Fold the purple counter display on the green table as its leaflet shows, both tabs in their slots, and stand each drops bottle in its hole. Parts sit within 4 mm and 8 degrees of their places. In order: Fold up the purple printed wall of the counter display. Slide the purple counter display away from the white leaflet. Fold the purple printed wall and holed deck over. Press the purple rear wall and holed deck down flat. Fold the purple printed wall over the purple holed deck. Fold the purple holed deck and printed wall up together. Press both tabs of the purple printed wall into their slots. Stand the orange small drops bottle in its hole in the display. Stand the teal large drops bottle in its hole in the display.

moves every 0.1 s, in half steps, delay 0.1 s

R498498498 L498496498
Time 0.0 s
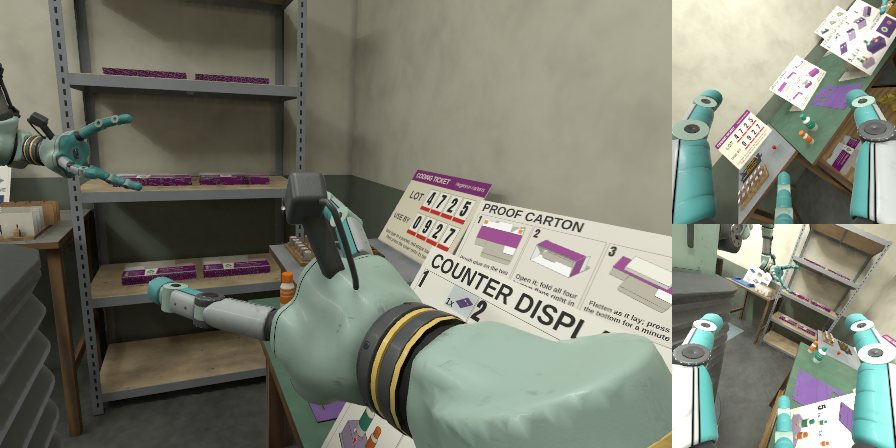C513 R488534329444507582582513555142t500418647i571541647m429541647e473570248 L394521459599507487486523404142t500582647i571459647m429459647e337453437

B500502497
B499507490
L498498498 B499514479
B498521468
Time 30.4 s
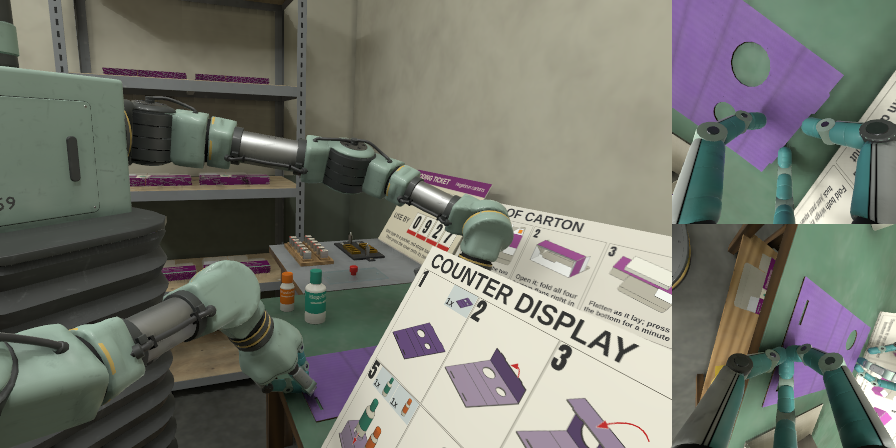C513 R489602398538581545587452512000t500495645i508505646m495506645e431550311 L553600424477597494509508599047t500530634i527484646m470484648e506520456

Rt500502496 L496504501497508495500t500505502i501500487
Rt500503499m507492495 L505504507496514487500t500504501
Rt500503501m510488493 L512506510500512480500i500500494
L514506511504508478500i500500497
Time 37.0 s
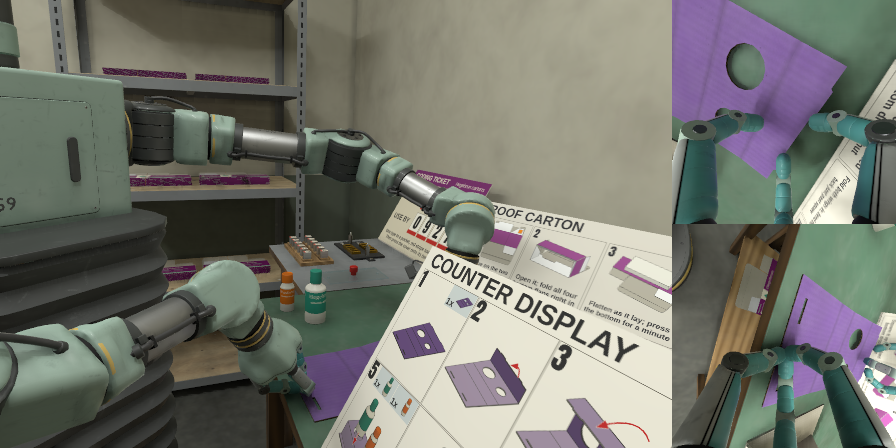C513 R489602398538581545587452512000t500493643i507503645m495505643e431550311 L551599424484599494517508598049t500536636i528483641m476486631e505517463

Rt500511499m511488493 L508524501501498494500t500477487i473516485m519511486
Rm511487492 L508520499504498489500t500502501i512494497m488493507
Rm507493495 L515512507505498485500t500514506i521488499m479488513
Rm505494496 L517506507504498487500t500516507i521488501
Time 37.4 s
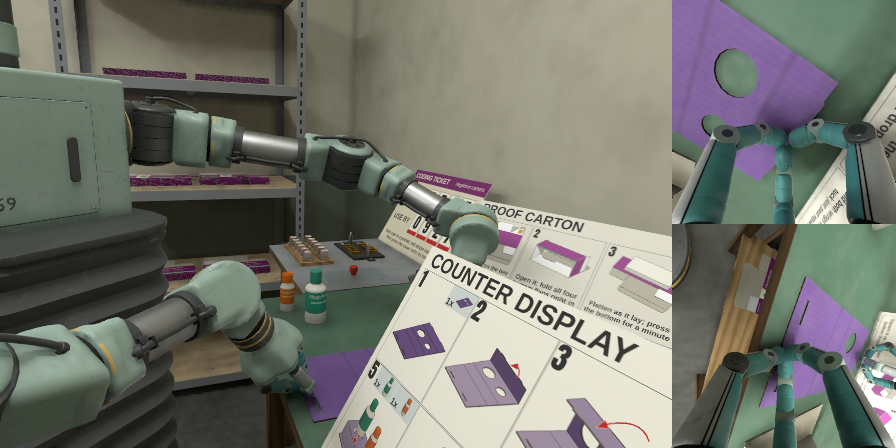C513 R489602398538581545587452512000t500495645i508504646m496505644e431550311 L553603424486599495517507598006t500516626i507496632m493496621e505519462

Rm504495497 L513504506
L506502503501500496500
hold
Lt500500499
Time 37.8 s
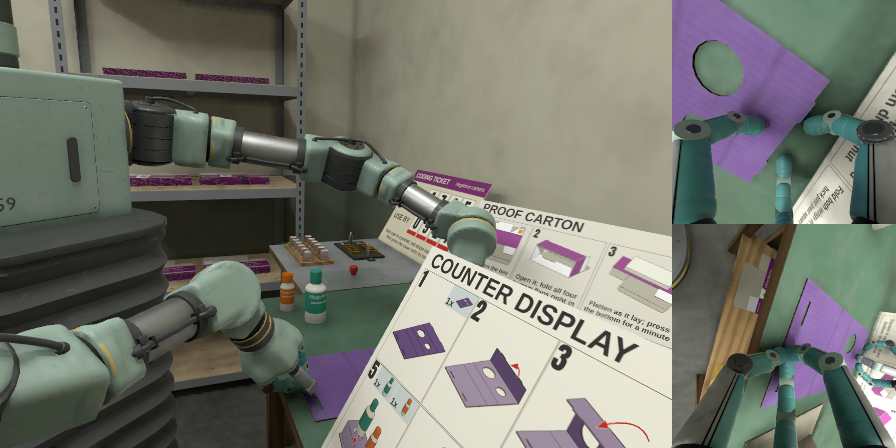C513 R490602398539581545587452512000t500496645i508505646m495507645e431550311 L556605425492600497516504599048t500532633i528484633m473484633e504520462

hold
hold
L498498491500504500500
L497500483500508500500
L493502480500508500500
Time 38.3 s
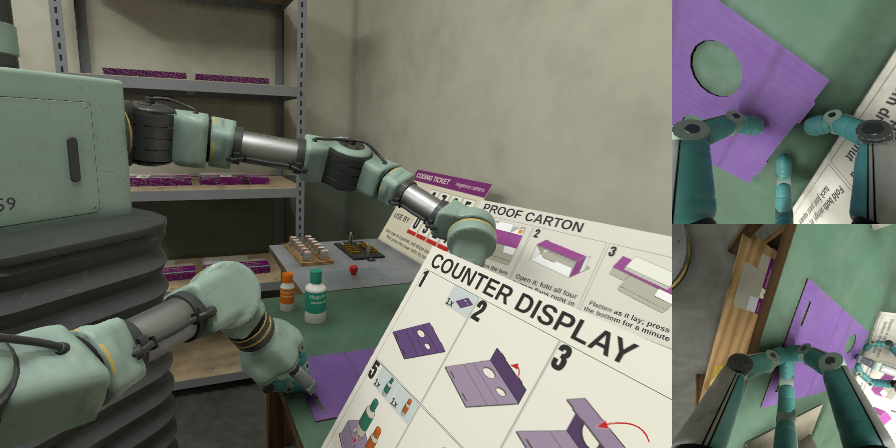C513 R489602398539581545587452512000t500496645i508505646m495507645e431550311 L556605425492600497518505598048t500532632i528484633m472484633e504520462

L490500486
L485500491
L483498493
L487496496499500508500
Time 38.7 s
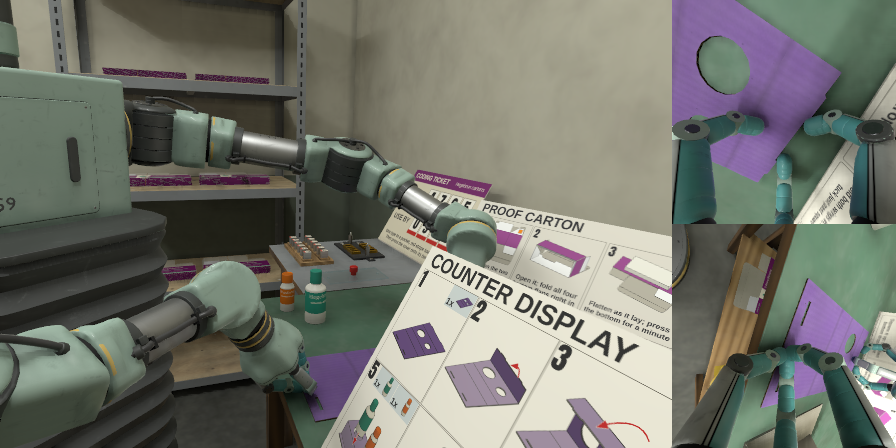C513 R489602398539581545587452512000t500496645i508505646m495507645e431550311 L555605422492600497521505598048t500532632i528484633m472485632e505520461

L492492499495500517500t500499501
L494488499493500525500
L494484497491500525500t500498500m500498501
L494480497492502523500
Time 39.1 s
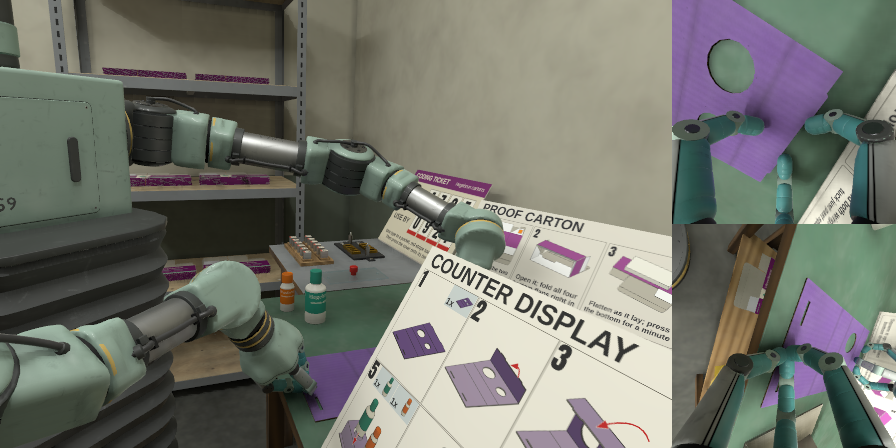C513 R489602398539581545587452512000t500496645i508505646m495507645e431550311 L554604422483598495520509598049t500533633i528484633m472485633e505521458

L494476497489504518500m501498500
L494476499486510512500t500497499
L496478501482516507500
L496482501479518504500
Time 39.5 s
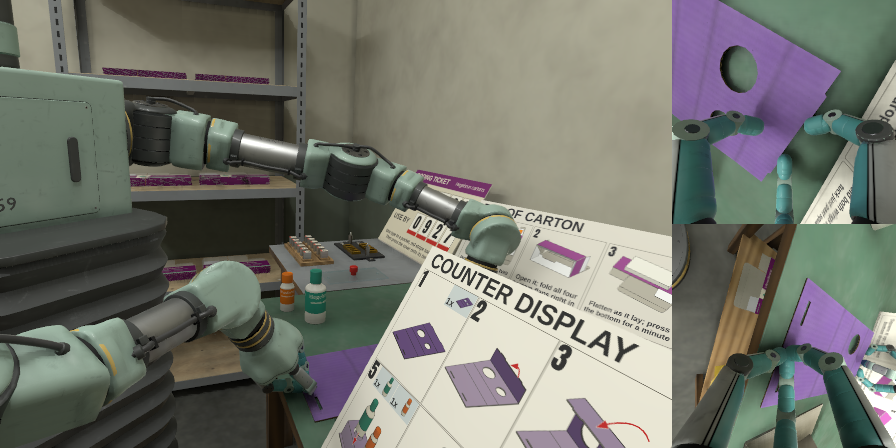C513 R489602398539581545587452512000t500496645i508505646m496507645e431550311 L554601422473596489522518596049t500532633i528484633m471484633e506522451

L496486501473516503500t500501500m503498500
L494494501469512501500
L494500501467506500500
L490502500470496497500m504498499
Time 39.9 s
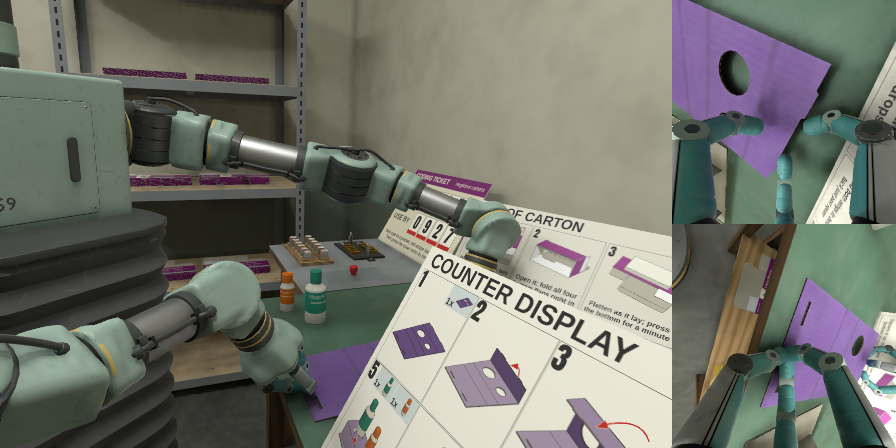C513 R489602398539581545587452512000t500496645i508505646m496507645e431550311 L554599422470592477530533590048t500532633i528484633m471485633e506524451

L488502498474484495500
L485500495485474495500
L485498493495466495500
L487496492503468494500m504497500
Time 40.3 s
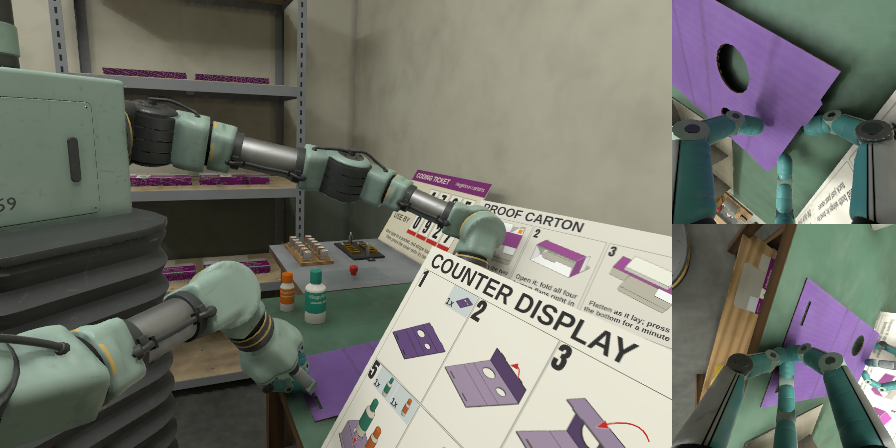C513 R489602398539581545587452512000t500496645i508505646m496507645e431550311 L554600422475589462523544587048t500532633i528484633m471485632e504525461

L493494493509472494500
L497496493512478492500
L501496496514482492500m505498500
L498496498509490494500
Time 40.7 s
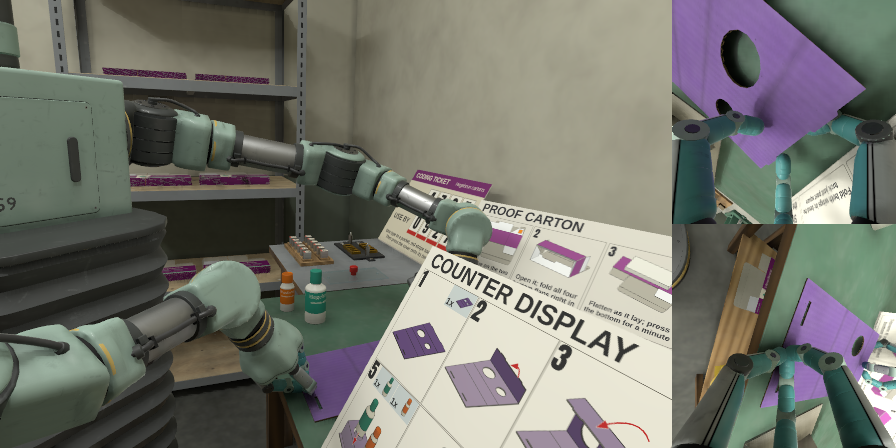C513 R489602398539581545587452512000t500496645i508505646m496507645e431550311 L554600421486592464508537592048t500532633i528484633m474483633e501523472

L498496498
Lm501500499
hold
Lm500500499
L496498499502498498500m499500500
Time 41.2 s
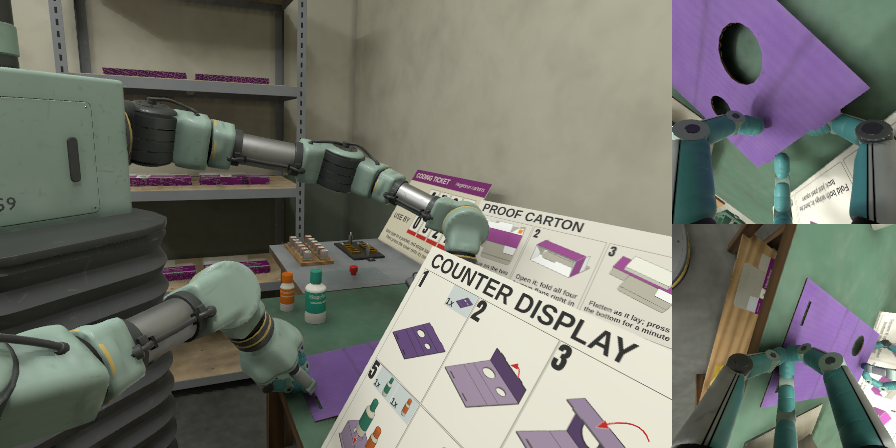C513 R489602398539581545587452512000t500496645i508505646m496507645e431550311 L554600421488593466507535593047t500532633i528484633m475483632e501522472

L496500499508496489500
L496500499516494479500m499501500
L494502497523492472500m498501501
L493502495530492471500
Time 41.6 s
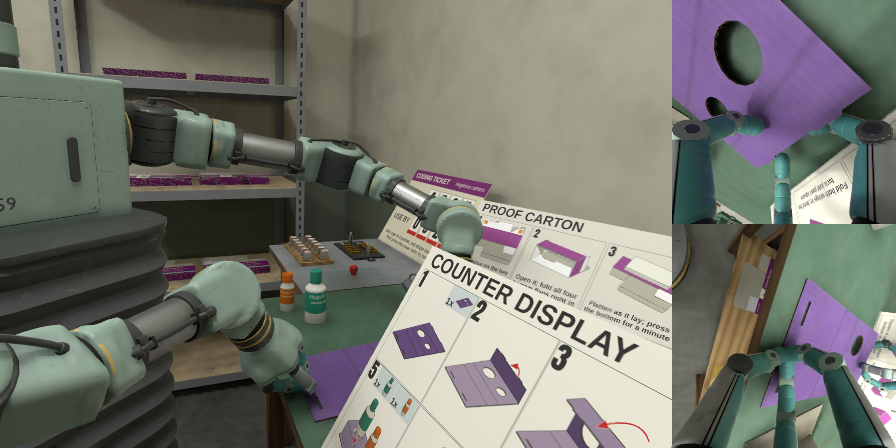C513 R489602398539581545587452512000t500496645i508505646m496507645e431550311 L554601421496596471507529595048t500532633i528484633m474483632e501521474

L493504495533494474500
L493504495535498478500
L493506495534502482500
L491504496533506486500t500498499i500499502
